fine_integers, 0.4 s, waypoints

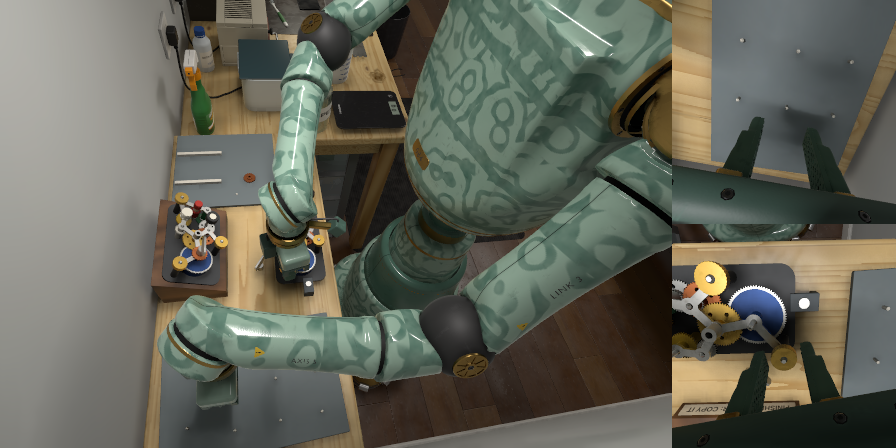R 393 77 73, 1 1 -100, -13 99 1, 33. L 516 260 98, 0 0 -100, 8 100 0, 40. Base. Camera 449 394 731, -22 -50 -84, -97 23 12
39312,7682,7336,-2057,31252,102,3329,51634,25983,9828,1186,31351,43,4029,0,0,0

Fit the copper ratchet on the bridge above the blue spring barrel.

39574,6476,9718,-2952,31190,106,3528,51640,25982,9831,1186,31350,44,4029,-6,2,0
